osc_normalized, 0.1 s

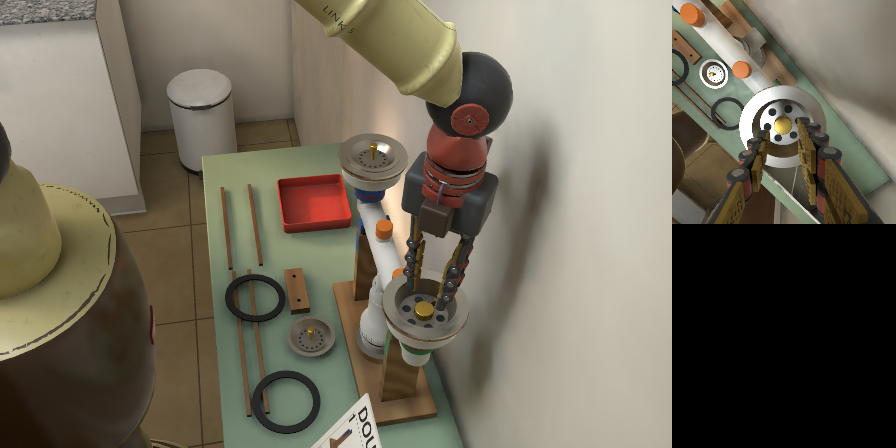R 584 -171 368, -1 0 -100, 78 -63 0, 31. Camera 351 -675 1011, 15 69 -71, 98 -19 2

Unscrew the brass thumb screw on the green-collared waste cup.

[-0.004, 0.001, -0.029, 0.000, 0.000, 0.000, 0.52]
